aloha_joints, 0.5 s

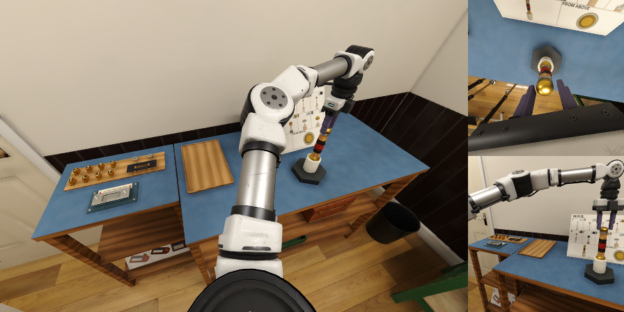R joints -11 112 102 55 65 94 -98, 859 -189 253, -2 0 -100, 82 -57 -1, 42. Torso joints 687. Base. Head 13 44. Camera 250 19 632, 70 16 -69, 23 -97 0
[-0.192, 1.951, 1.783, 0.966, 1.129, 1.632, -1.707, 0.38, 0.687, 0.000, 0.000, 0.000, 0.230, 0.767]

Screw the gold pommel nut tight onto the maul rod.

[-0.178, 1.997, 1.881, 0.964, 1.035, 1.589, -2.738, 0.38, 0.687, 0.000, 0.000, 0.000, 0.229, 0.767]
